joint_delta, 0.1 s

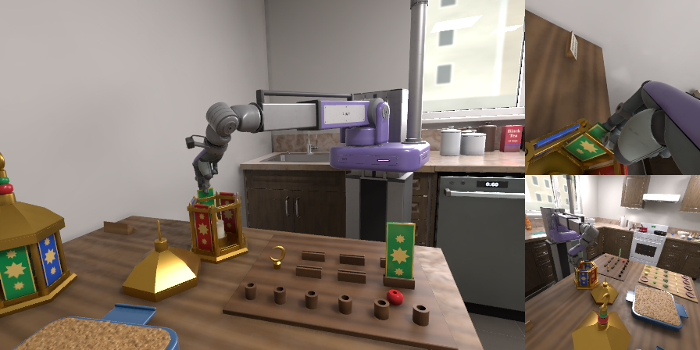R joints 10 90 208 -38 -93 94, 714 -234 1015, 0 -2 -100, -26 -97 2, 0, tips 15 42 121, 23 54 121, 6 53 123, -8 29 64, -17 31 56. Torso joints 711. Base. Camera 1231 412 1200, -76 -62 -19, -62 78 -6

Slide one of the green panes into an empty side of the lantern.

R499497497500508508500t510547460i495473486m497471479r500500498l501500501 B500500500
